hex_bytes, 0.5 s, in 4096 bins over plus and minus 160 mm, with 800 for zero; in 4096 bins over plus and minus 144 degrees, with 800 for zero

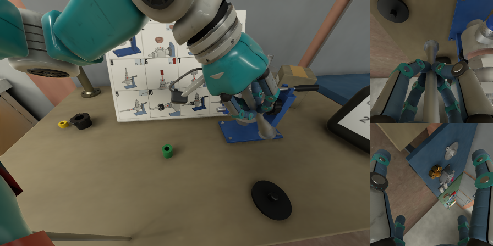R 548 -3 14, 59 64 49, 65 -74 17, 126, tips 0 -73 123, 72 0 123, 0 72 123, -72 0 123. L 124 134 185, 65 76 5, -58 45 68, 7, tips 0 10 122, 10 0 123, 0 -10 123, -10 0 123. Base. Head 30 43. Camera 1228, 0 68 73, 100 0 0

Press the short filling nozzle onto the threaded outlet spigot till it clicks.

800800800800800800000800800800800800800800800800800800800817B5D68B8F6771661FFF800800800800800800800800800800800800800800800800800
